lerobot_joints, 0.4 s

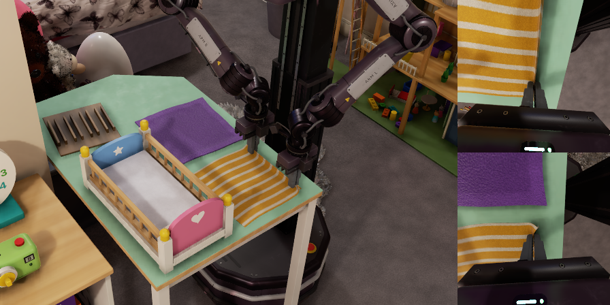R joints 26 2 -106 72 -45 -54 57, 134 73 758, 0 0 -100, -100 0 0, 3. L joints -46 24 -10 100 -13 -50 -55, 133 252 758, 0 0 -100, -100 0 0, 2. Torso joints 915. Base. Camera 1088 1102 1964, -48 -58 -66, -79 62 4
{"right_j1.pos": 26.2, "right_j2.pos": 1.6, "right_j3.pos": -105.6, "right_j4.pos": 72.2, "right_j5.pos": -45.4, "right_j6.pos": -54.4, "right_j7.pos": 56.8, "right_grip.pos": 2, "left_j1.pos": -46.0, "left_j2.pos": 23.7, "left_j3.pos": -10.4, "left_j4.pos": 100.5, "left_j5.pos": -12.8, "left_j6.pos": -49.8, "left_j7.pos": -55.5, "left_grip.pos": 2, "t1.pos": 915.3, "forward.pos": 0.0, "left.pos": 0.0, "turn_left.pos": 0.0}

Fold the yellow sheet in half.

{"right_j1.pos": 27.9, "right_j2.pos": 4.9, "right_j3.pos": -97.6, "right_j4.pos": 81.1, "right_j5.pos": -58.9, "right_j6.pos": -58.2, "right_j7.pos": 63.3, "right_grip.pos": 4, "left_j1.pos": -47.9, "left_j2.pos": 21.6, "left_j3.pos": -4.3, "left_j4.pos": 110.2, "left_j5.pos": -20.6, "left_j6.pos": -58.1, "left_j7.pos": -53.0, "left_grip.pos": 0, "t1.pos": 916.1, "forward.pos": 0.2, "left.pos": 0.0, "turn_left.pos": 0.0}
